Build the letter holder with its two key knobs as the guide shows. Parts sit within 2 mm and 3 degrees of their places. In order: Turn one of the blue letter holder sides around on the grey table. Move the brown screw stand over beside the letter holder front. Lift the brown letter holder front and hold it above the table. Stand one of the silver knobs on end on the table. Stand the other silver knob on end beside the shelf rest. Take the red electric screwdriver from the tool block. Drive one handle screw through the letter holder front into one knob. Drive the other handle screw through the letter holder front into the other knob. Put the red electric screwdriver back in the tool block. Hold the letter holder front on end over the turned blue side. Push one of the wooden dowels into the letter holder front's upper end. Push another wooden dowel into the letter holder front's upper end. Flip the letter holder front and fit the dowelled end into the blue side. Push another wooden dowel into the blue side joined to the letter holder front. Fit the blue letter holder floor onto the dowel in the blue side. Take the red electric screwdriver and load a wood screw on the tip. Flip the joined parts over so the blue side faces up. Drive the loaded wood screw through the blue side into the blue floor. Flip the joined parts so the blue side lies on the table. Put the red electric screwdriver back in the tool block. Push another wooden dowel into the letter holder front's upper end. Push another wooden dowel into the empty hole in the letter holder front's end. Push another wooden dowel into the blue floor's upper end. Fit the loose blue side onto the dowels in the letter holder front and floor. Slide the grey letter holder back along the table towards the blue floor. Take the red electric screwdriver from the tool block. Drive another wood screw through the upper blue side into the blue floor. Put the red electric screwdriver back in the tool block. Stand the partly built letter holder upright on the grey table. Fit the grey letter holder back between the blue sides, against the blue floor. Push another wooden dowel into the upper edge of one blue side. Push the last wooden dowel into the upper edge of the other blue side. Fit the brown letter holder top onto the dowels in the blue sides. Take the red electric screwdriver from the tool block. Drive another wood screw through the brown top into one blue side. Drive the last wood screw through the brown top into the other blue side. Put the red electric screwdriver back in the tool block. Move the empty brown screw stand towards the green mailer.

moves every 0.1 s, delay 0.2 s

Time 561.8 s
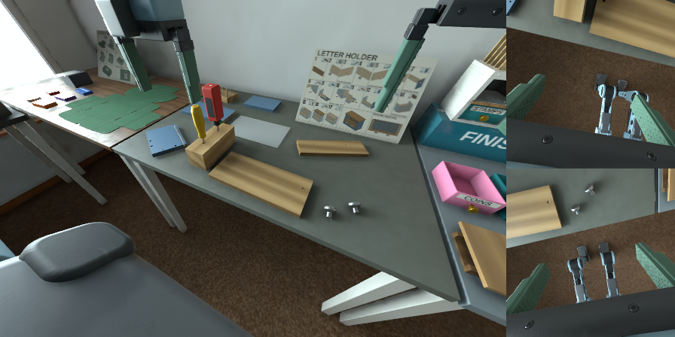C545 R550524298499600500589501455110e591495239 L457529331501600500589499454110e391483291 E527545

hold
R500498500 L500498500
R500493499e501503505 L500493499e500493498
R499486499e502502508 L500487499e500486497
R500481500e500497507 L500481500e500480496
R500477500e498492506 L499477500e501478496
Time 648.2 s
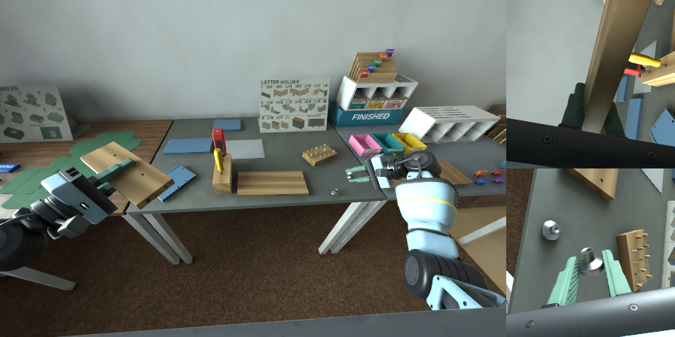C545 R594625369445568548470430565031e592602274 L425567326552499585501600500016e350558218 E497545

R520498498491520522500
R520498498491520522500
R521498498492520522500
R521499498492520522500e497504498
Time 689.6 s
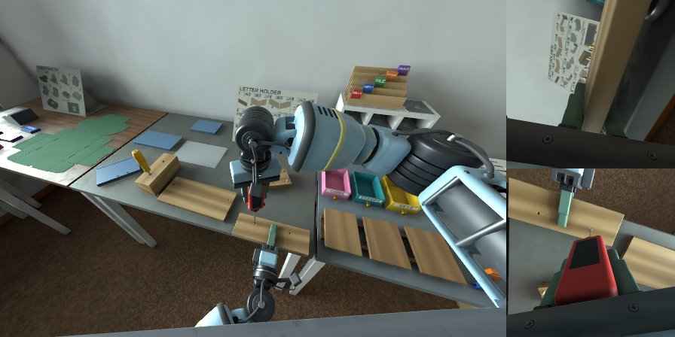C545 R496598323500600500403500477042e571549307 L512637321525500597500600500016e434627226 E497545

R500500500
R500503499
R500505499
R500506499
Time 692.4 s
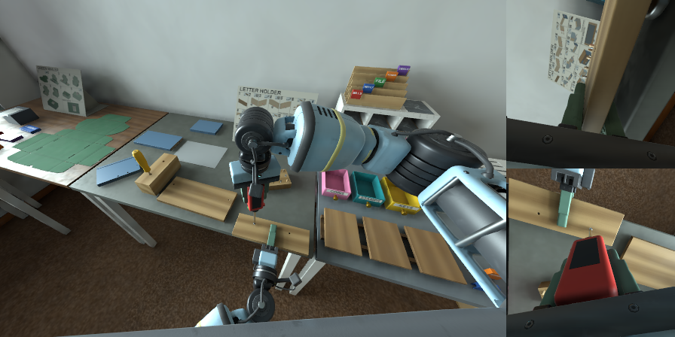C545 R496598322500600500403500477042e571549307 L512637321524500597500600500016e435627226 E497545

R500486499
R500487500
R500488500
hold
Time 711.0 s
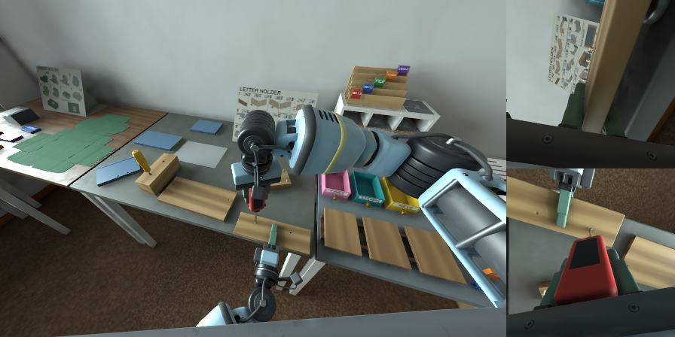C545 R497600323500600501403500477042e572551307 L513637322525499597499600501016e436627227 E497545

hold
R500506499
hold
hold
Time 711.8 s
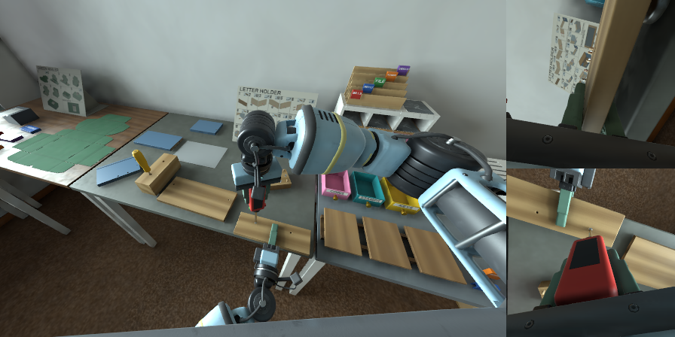C545 R497600323500600501403500476042e572551307 L513637322525499597500600501016e435627227 E497545

hold
hold
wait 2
R500494500
R501481500
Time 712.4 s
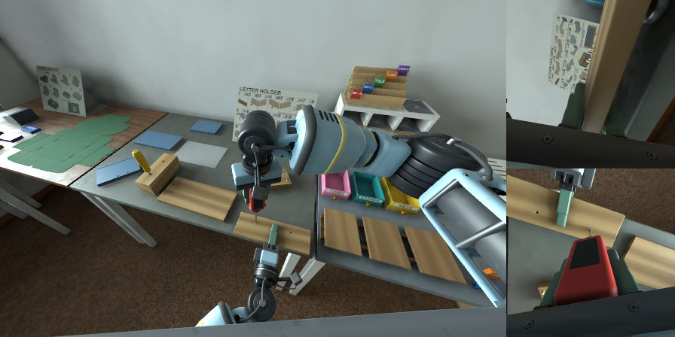C545 R497600323500600501403500476042e572551307 L513637322526499597500600501016e435627227 E497545

R501469502499500500500
R502467507
R506479523
R511495539499499499500
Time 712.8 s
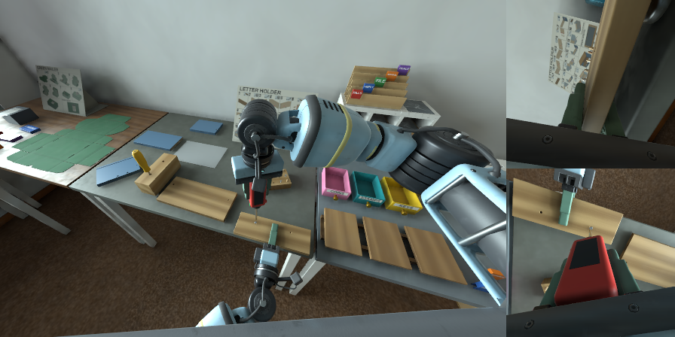C545 R498593323500600500403500477042e572547306 L513637322525499597499600501016e435627227 E497545

R514505549
R514507550500500500500
R513507550
R513507550
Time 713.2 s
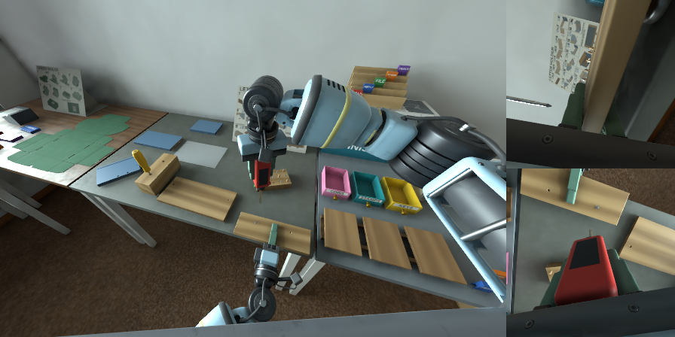C545 R502589338500600499403500476042e570544307 L513637322525499597499600501016e435627227 E497545

R513507549
R512507546500500500500
R510510536
R506513524
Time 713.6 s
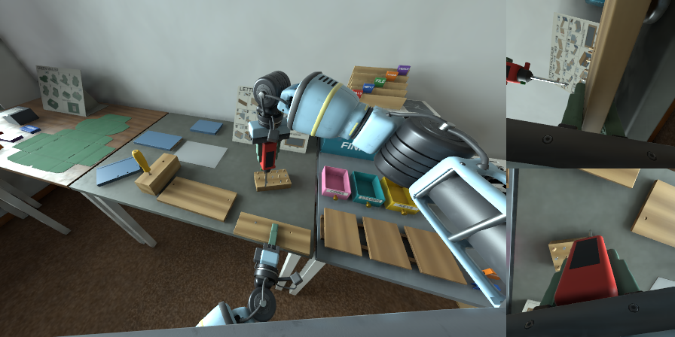C545 R509593362500600498403500476042e559544308 L513637322525499597499600501016e435627227 E497545

R503510512
hold
hold
R498502500501500500500
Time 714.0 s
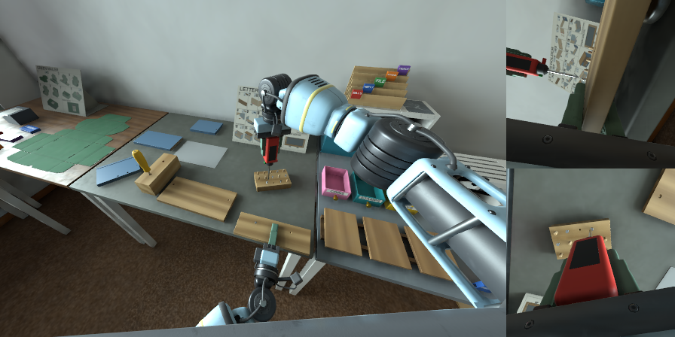C545 R511597371500600498403500476042e553545308 L513637322525499597500600501016e436627227 E497545

R496505499502500500500
R497504499
hold
hold
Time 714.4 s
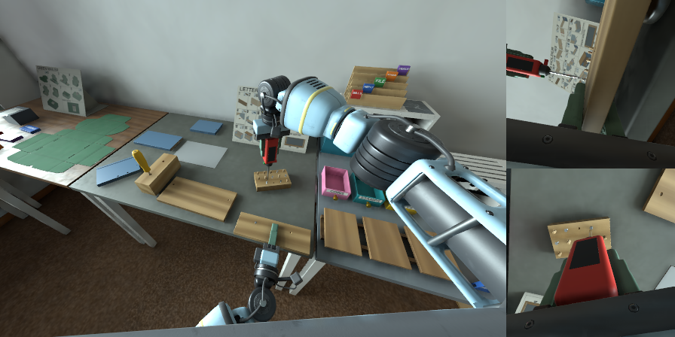C545 R510598371500600500403500476042e554546308 L513637322525499597500600501016e436627227 E497545

R499499499
hold
R499500499
R499502498
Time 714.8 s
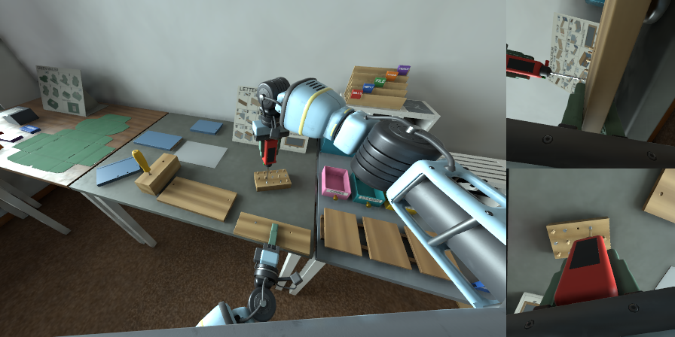C545 R510599371500600500403500476042e554546308 L513637322525499597500600501016e435627227 E497545

R499503498
R500504499
R500505500
R500508500
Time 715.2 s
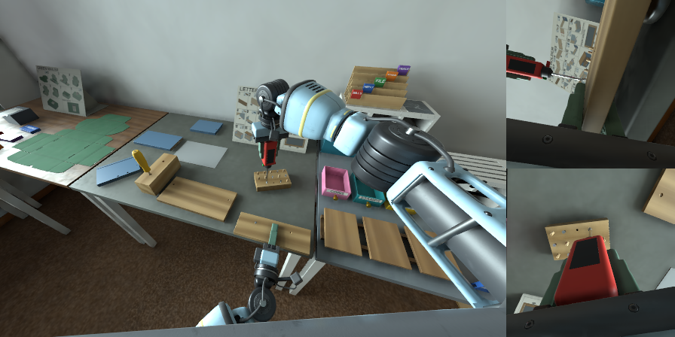C545 R510600370500600500403500476042e554547308 L513637322525499597499600501016e435627227 E497545

hold
hold
hold
hold
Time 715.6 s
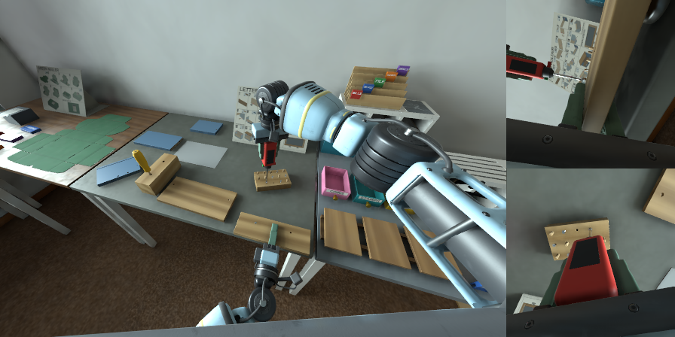C545 R510601371500600501403501476042e554547308 L513637322525499597499600501016e436627227 E497545

R500503500
R500499499
R500494499
R500488500
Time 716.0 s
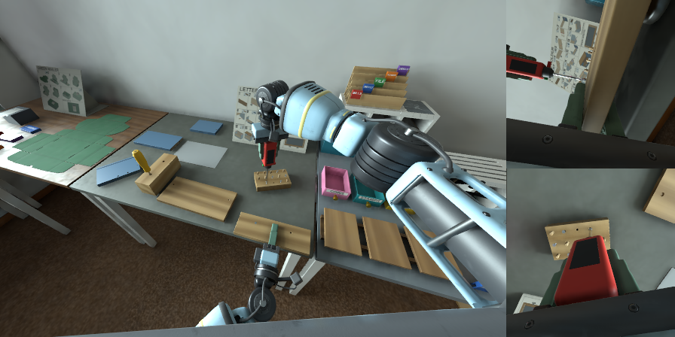C545 R510600371501600501403501476042e554547308 L513637322525499597500600501016e435627227 E497545

R500483500
R500484499
R500486499
R500489500
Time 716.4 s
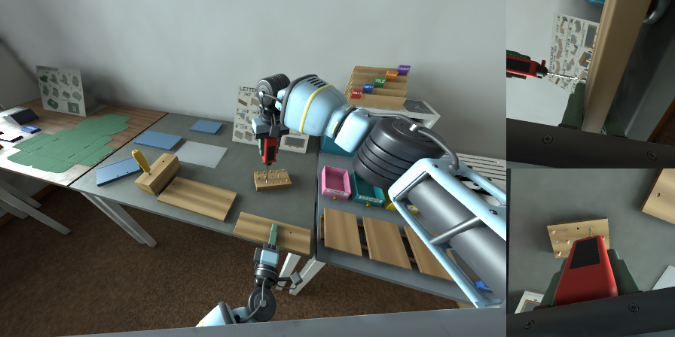C545 R510596370500600500403500476042e554545308 L513637322525499597500600501016e435627227 E497545

R500494500
hold
hold
R506498487 L501490496
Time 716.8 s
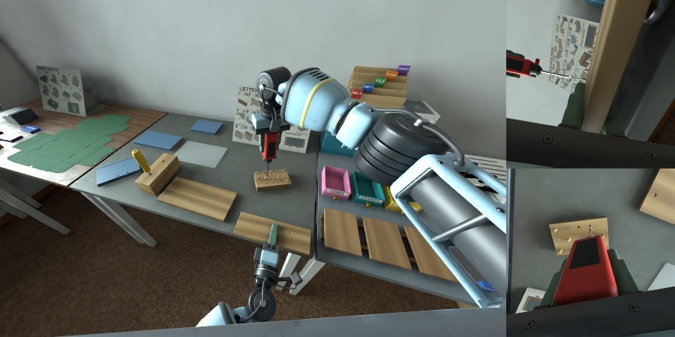C545 R510592370500600500403500476042e554543308 L513637322525499597500600501016e435627227 E497545

R513497472499500500500 L502482490
R519496461 L507485476500501500500
R521495456 L511495463500502500500
R521494453 L511499463500502500500
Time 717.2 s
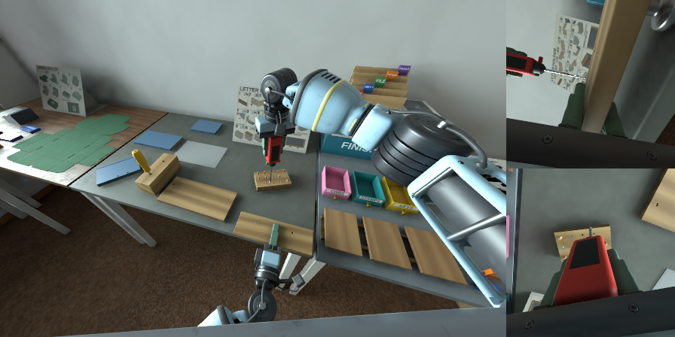C545 R514592360500600500403500476042e569544307 L515633317526500597499600501016e435627222 E497545

R521493451 L509499471500502499500
R522493451 L505500483
R523493452 L502500494
R522492451
